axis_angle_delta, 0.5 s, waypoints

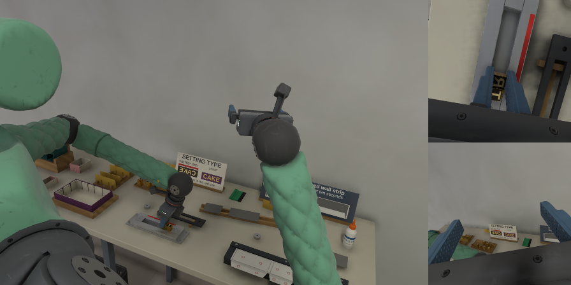R 618 -66 592, 64 77 -7, 76 -64 -5, 110. L 583 290 43, -13 32 -94, 92 39 0, 17. Camera 24 -533 859, 63 65 -43, 73 -68 4

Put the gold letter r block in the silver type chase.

right position: 0.0 0.0 0.0; rotation: 0.72 -0.69 0.04 0.1
left position: 0.0 0.0 -0.5; rotation: -0.39 -0.41 -0.82 0.1; gripper: 0.0
